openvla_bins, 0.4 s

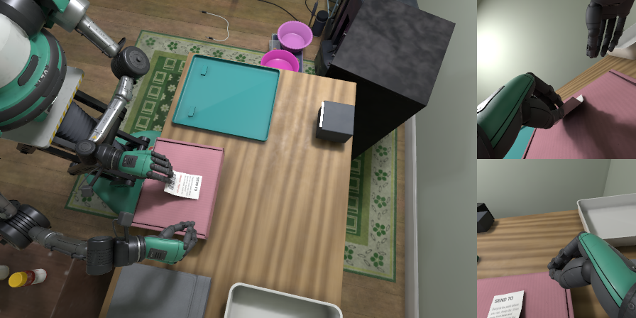R -131 181 693, 34 -31 89, 86 48 -16, 0, tips 14 40 124, 22 49 125, 4 50 125, -12 51 122, -27 53 109. L -214 60 769, 61 36 71, -77 7 63, 0, tips 15 -41 124, 21 -53 125, 4 -52 124, -12 -48 121, -27 -51 109. Base. Camera 1703, 2 -33 -95

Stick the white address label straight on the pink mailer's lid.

123 103 142 129 125 121 0 128 128 128 128 128 128 128 128 128 128 128 128 128 128 128 122 133 145 129 121 131 0 128 128 128 128 128 128 128 128 128 128 128 128 128 128 128 128 128 128
